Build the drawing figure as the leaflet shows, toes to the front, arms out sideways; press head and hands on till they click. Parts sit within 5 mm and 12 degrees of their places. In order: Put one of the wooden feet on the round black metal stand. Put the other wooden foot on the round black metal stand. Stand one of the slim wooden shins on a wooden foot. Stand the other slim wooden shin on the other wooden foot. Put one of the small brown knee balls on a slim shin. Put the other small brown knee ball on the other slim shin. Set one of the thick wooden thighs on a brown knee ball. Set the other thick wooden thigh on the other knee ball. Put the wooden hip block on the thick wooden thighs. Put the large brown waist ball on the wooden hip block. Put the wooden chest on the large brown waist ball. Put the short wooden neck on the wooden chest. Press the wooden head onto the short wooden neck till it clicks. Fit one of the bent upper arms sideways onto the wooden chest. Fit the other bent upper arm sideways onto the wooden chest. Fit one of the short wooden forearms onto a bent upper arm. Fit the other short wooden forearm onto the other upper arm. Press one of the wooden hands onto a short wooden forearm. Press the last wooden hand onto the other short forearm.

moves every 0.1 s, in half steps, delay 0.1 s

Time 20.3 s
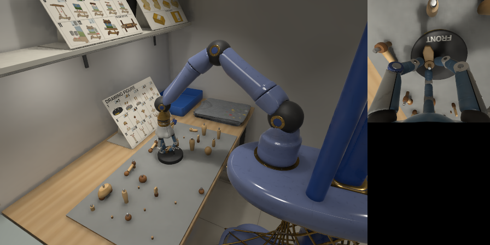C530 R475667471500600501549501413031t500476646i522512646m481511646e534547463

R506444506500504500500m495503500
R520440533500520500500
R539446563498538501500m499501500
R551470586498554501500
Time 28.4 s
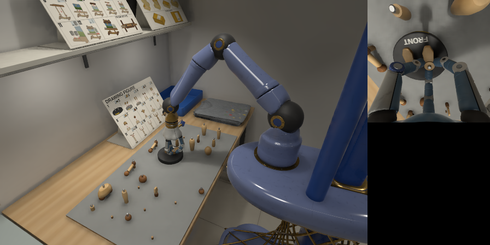C530 R485668466500600501545500411016t500483646i516509646m488507645e537543461

R500510500
R501508502
Rt501507497i494492496m501499499
Rt501508497i493491496m502498499
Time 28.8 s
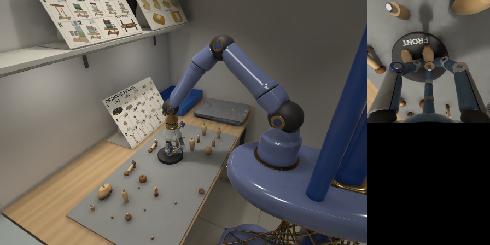C530 R485669466500600501545501411016t500484646i516509645m488507645e536544461

Rt501509496i492490495m504497498
Rt501510495i490489494m505497497
Rt500505498i495494498m503499499
R500502500t500499500i500500501m499500500
Ri501500500m499501500
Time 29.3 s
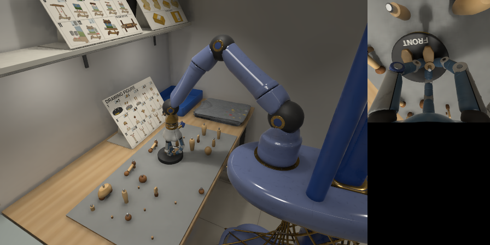C530 R485669466500600501545501411017t500483646i516510645m488506645e536544461

R502500499t500498500i502501500m498501500
R502498499t500498500i502501500m498501500
R504494500t500497500i503501500m497502500
R504488500t500495500i505502500m494504501
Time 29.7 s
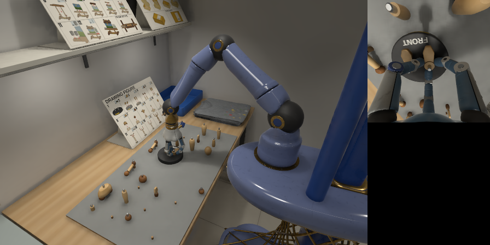C530 R485669466500600501545501411021t500481646i518511646m486507645e536543461

R504478498t500495501i504502501m494504502
R499464494i502501501m495503502
R492452486m496502501
R477450465498502501500t500499500
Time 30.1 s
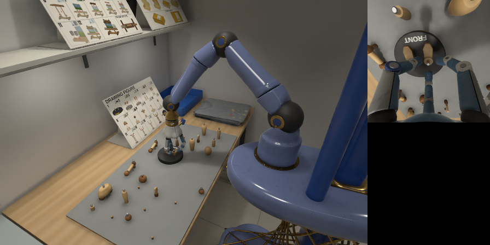C530 R485663465500600501545501411032t500476647i522513646m480511646e539540460

R455456433498506501500
R438466411500510500500
R431476401499514498500
R430482399499516498500
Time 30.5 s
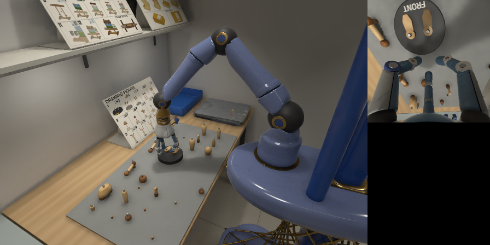C530 R475655451499600501540501408034t500475647i522513646m478512646e536536453

R429486397498518501500
R429486397498518501500
R430484399498520501500
R430484399500520500500
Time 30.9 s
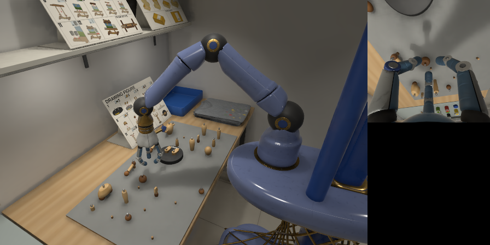C530 R460652430500600500527500404034t500475647i522513646m478512646e525539441

R431484396500518500500
R433492400498516501500
R435504405498514501500
R449518425499510503500
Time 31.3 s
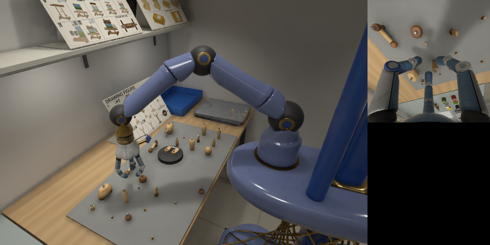C530 R445650409501600500514500401034t500475647i522513646m478512646e515547428

R469528455501506502500
R487526484
R495516496
R499508498
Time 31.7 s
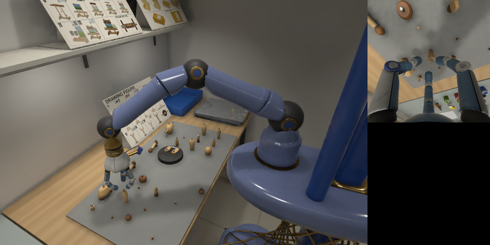C530 R439655400501600501511500401034t500475647i522513646m478512646e509555421

hold
hold
hold
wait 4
R503500496
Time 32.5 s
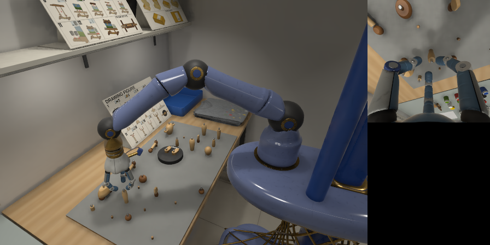C530 R439655400500600500511500401034t500475647i522513646m478512646e509556421

R503502494
R505506493
R506510494
hold
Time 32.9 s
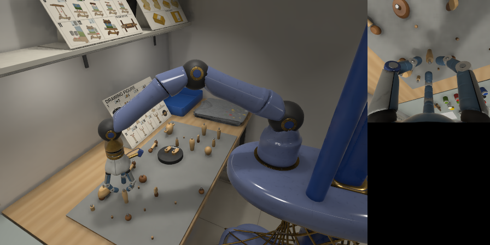C530 R440656399500600500511500401034t500475647i522513646m478512646e509556420

R500502500
hold
hold
R500516500t500503500i498499500m502499500
R500534500t500508500i493496500m507496500
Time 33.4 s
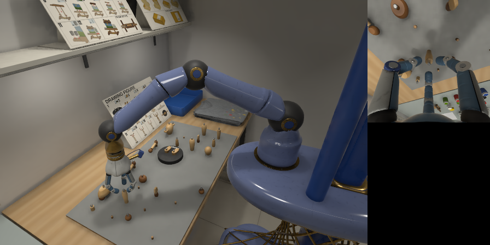C530 R440657399500600500511500401034t500475647i522513646m478512646e509556420

R500540500t500507500i495497500m506497500
R500536500t500504499i495497498m506497498
R500526500t500502500i499499500m502499500
R500516500t500504500i497498500m503498500
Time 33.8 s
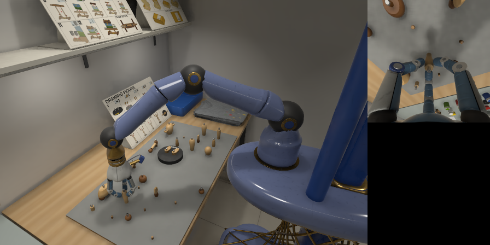C530 R440664399500600500511500401020t500482646i516509646m484509646e507560420

Rt500500501i501501501m499501501
Rt500503498i495497497m505497497
Rt500506496i490494494m510495494
Rt500509495i487493493m513493493
